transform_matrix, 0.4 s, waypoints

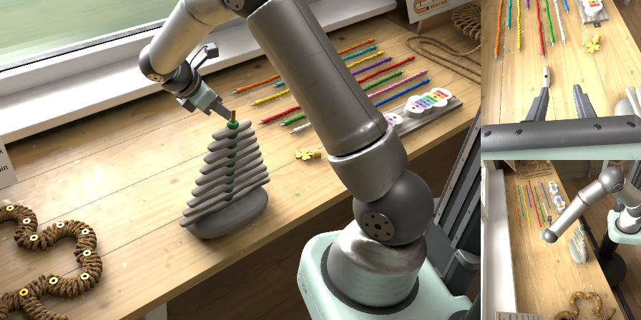R 173 -499 897, -66 -20 -73, -30 95 1, 37. Base. Camera 449 481 1617, -24 -72 -65, -96 26 7
matrix: -0.691 -0.299 -0.658 0.173 -0.223 0.954 -0.200 -0.499 0.687 0.008 -0.726 0.897; gripper: 0.037
base: 0.000 0.000 0.000

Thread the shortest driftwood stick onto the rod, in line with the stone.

matrix: -0.698 -0.287 -0.656 0.121 -0.210 0.958 -0.196 -0.563 0.685 0.001 -0.729 0.810
